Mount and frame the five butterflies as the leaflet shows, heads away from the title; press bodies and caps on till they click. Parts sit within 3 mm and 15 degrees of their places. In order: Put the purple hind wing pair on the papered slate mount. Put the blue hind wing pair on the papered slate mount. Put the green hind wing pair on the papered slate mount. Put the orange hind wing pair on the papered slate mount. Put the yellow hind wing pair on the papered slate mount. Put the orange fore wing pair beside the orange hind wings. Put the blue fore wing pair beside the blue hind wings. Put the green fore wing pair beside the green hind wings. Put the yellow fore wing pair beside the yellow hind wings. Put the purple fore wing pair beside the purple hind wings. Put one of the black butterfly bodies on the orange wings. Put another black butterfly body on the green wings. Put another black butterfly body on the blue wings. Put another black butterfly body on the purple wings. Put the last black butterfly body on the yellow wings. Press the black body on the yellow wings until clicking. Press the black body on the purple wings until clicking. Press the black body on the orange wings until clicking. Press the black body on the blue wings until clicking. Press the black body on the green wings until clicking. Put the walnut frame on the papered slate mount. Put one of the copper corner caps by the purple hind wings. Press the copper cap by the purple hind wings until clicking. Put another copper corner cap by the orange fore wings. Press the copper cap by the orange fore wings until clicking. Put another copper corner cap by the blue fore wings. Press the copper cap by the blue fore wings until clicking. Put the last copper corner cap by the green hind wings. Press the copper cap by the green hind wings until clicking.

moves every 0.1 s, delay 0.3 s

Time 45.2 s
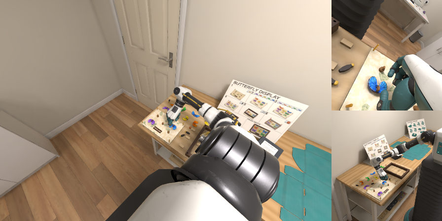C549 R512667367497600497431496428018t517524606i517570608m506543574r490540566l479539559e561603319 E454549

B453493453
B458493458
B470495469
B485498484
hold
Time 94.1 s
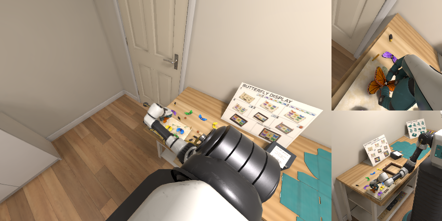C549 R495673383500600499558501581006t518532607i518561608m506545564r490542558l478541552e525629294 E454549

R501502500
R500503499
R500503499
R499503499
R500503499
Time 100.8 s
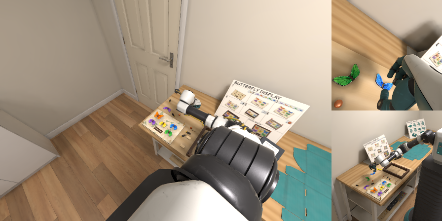C549 R549664396501600499575500567015t517526606i517568607m506544575r490540566l479539560e569605310 E454549

hold
R499499499500500500500
hold
hold
R499505499
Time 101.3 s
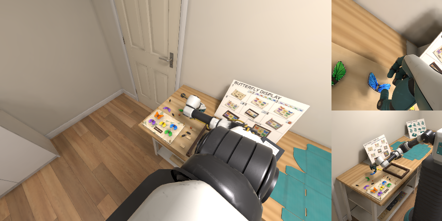C549 R557672396500600500576500565015t517526606i517568607m506544575r490540566l479539560e572604307 E454549

R500513499
R500517499
R499516499
R498513499
R499510499
R499507500
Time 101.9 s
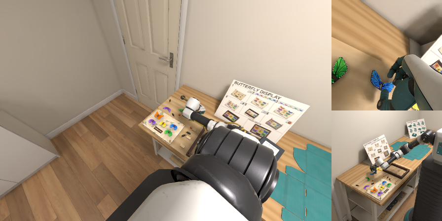C549 R557678396500600500576500565015t517526606i517568607m506544575r490540566l479539560e569608306 E454549

R500504500
R499501499
hold
R499499499
hold
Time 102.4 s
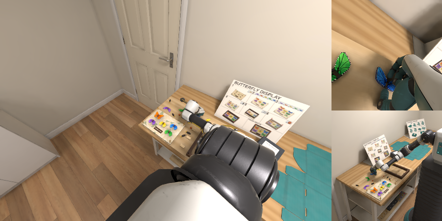C549 R557683396500600500576500565015t517526606i517568607m506544575r490540566l479539560e564612305 E454549

Ri500500501
Rt500505500i500496500
hold
Ri500495500
Ri500496500
Rt500501500i500496500
Rt500497500i500496500
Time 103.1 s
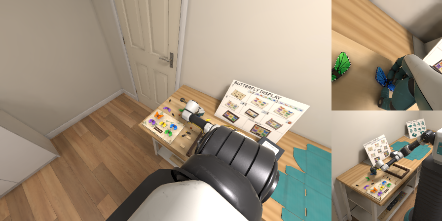C549 R557683396500600500576500565010t517530606i518565607m506544575r490540566l479539560e564612305 E454549

Rt500496500i500496500
Ri500496500
Ri500496500
Rt500501500i500499500
Rt500504499i500498499m500500498r500500498l500500498
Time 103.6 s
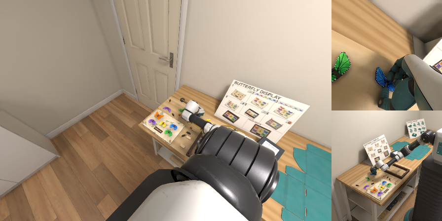C549 R557683396500600500576500565009t517528606i518560607m506544575r490540566l479539560e564612305 E454549

Rt501505499i501498499m500500497r500500497l501500497
Ri501497499m500500497
Rm500500497r500500497l501501497
Rm500500497r500500497
Rt500502499m500500497l500500498
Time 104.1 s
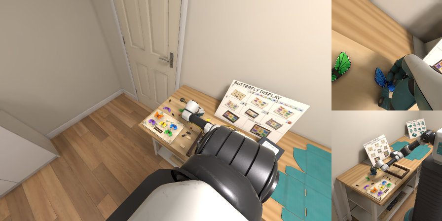C549 R557683396500600500576500565006t517530606i518559608m506544572r490540564l479539557e564612305 E454549

Rm500500497r500500497l500500498
hold
Rm500500497r500501498l500501498
R500499500
R500497500
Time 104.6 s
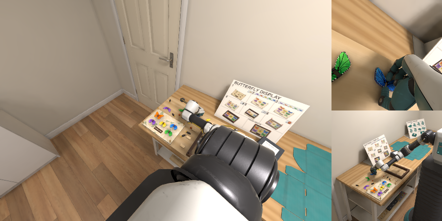C549 R557682396500600500576500565006t518531607i519560608m506544568r490540560l479540554e565612305 E454549

R500493500m500501499r499501499l500501499
R500488500
R498484500
R493478499
R485473498500499499500
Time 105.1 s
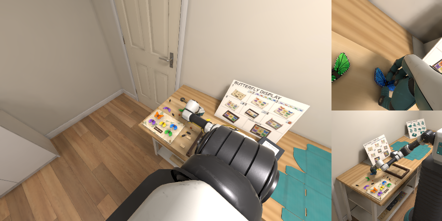C549 R557681396500600500576500565006t518531607i519560608m506544565r490541558l478541552e565611305 E454549

R476466495500498498500
R469464491500498498500
R463469486500497499500
R459477480500496500500
R458486474499496500500
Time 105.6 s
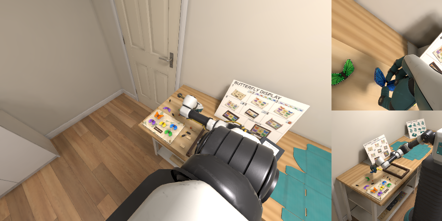C549 R550669394502600500575499566006t518531607i519560608m506545565r490542558l478541552e569607307 E454549

R458493471500496500500
R458500469500495501500
R461507468500495501500
R465516469500496501500
R470524471500497501500
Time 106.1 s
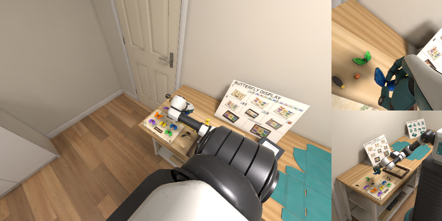C549 R530660383502600501571498571006t518531607i519560608m506545565r490542558l478541552e564614302 E454549

R478526477499498501500
R485523484499498501500
R493513492
hold
hold
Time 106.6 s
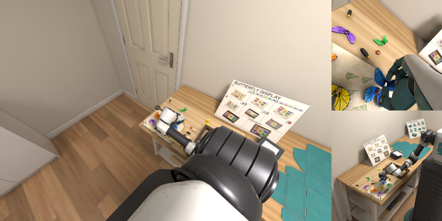C549 R515671369500600500566500575006t518531607i519560608m506545565r490542558l478541552e549627287 E454549

R499498499
hold
R499500499499501501500
R500502500498502502500
R500502500498502502500
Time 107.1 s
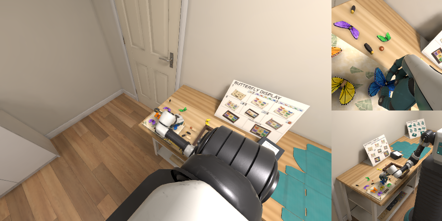C549 R514673368500600500566500575006t518531607i519560608m506545565r490542558l478541552e547629284 E454549

R499501500
R499502500
R499503499
R499504499
R499504499
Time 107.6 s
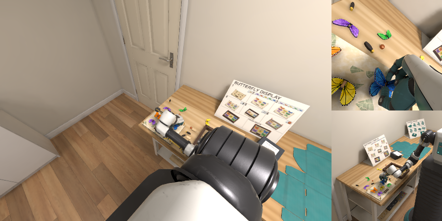C549 R514674368498600498567503574006t518531607i519560608m506545565r490542558l478541552e547628285 E454549

R499503500
hold
hold
hold
Rt500501499i500497498
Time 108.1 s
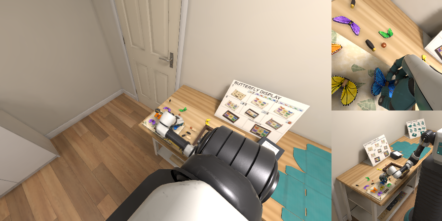C549 R514677368498600498567503574006t518531607i519560608m506545565r490542558l478541552e546629285 E454549

Rt500499500i500499500
Rt500498500i500502500
Rt500495500i500505500
Rt499493500i499510499m500499502r500500502l500499502
Rm500499505r500499504l501498503
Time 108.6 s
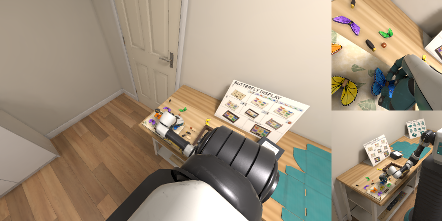C549 R514677368498600498567503574007t518531607i518560608m506545565r490542558l478541552e546629285 E454549

Rt500498500i499505500m500499507r500500504l501498503
Rm500500506r500500504l501498503
Rm500500504l500499503
Rr500500502l500500502
Rm500500501r500500502l500500502
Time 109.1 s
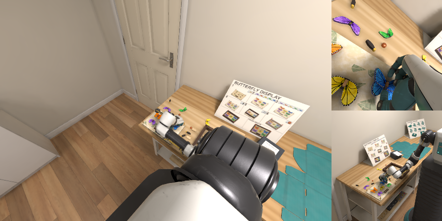C549 R514677368498600498567503574018t517524607i517570608m506543571r490541562l479539555e546629285 E454549

Rm500500501
Rl500500502
R500498499i500499500r500499501
R500496499t500503499i500497499m500500499r500499500l500501500
R499494499t499500500i500499500m500500501r500499501l501500500
R499490499t500503499i500498499m500500499r500500499l501500500
R499488500t500500501i500500501m500500501r500500501
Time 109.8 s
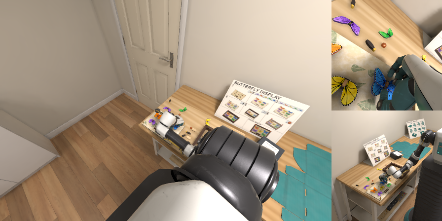C549 R514677368498600498567503574017t517524607i517569608m506543574r490541566l478539559e546629285 E454549

R499485500t500501500
R500484501500499500500t500499500i500501500
R502483511500493500500
R505484523500486499500
R508486534500479499500
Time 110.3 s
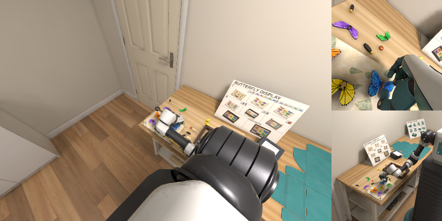C549 R514671368498600498567503574014t517526607i517568608m506543574r490540566l479539559e547628286 E454549

R511488540500474499500
R513491543499471499500
R513494541499470499500
R515496539499470500500
R517498537498471501500
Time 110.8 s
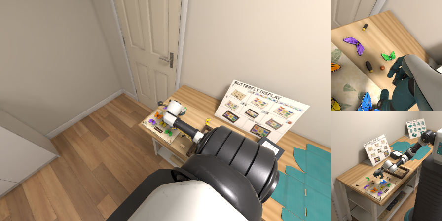C549 R518665383500600497540503592015t517526606i517568607m506543575r490540566l479539559e558620297 E454549

R519500534499472501500
R520502531501473502500
R521508525502475502500
R520512518503478502500
R516515511504483502500
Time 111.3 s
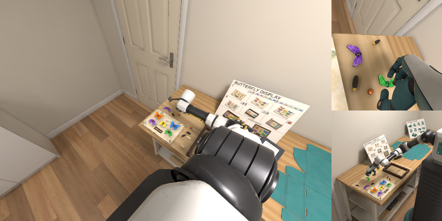C549 R527665402502600494489506599015t517526606i517568607m506543575r490540566l479539559e570604310 E454549

R512513506505489502500
R506508501503495501500
hold
hold
hold
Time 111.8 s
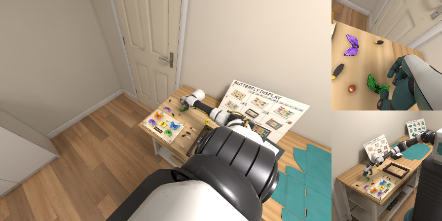C549 R535671409500600500459500591015t517526606i517568607m506543575r490540566l479539559e570600314 E454549

hold
R499506498
R499514498
R499517498
R499515499
R500513499500500500500
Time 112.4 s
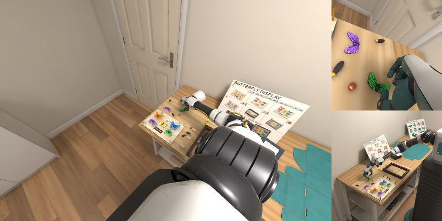C549 R535674409500600500459500591015t517526606i517568607m506543575r490540566l479539559e570601314 E454549

R499510499
R499506499
R499504499
hold
R499499499
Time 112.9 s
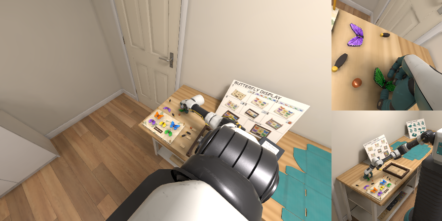C549 R535682409500600500459500591015t517526606i517568607m506543575r490540566l479539559e564606313 E454549

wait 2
Rt500505500i500496501
hold
Ri500496500
R500499498i501495500
Ri501495500
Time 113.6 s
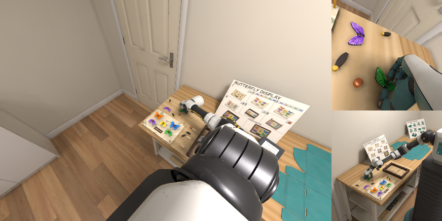C549 R535683409500600500459500591013t517528606i517567608m506543575r490540566l479539559e562607313 E454549

Rt500497500
Rt500496500i500495500
Ri500495500
Ri500495500
Ri500495500
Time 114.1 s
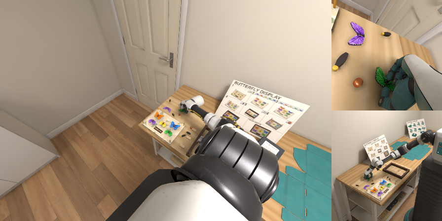C549 R535683409500600500459500591008t517529606i518561608m506543575r490540566l479539559e562607313 E454549

Ri500495500
Ri500498500
Rt500503500i500499499m500500499r500500499
Rt501505499i501497498m500500497r500500497l500500498
Rl501500497
Rm500500497r500500497
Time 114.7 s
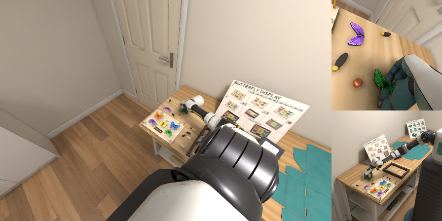C549 R535682409500600500459500591008t517526606i519556608m506543575r490540566l479539559e562607313 E454549

Rt500502498m500500497r500500497l501500497
Rm500500497r500500497
hold
Rm500500497r500501497l500501498
R499497500
R499493500
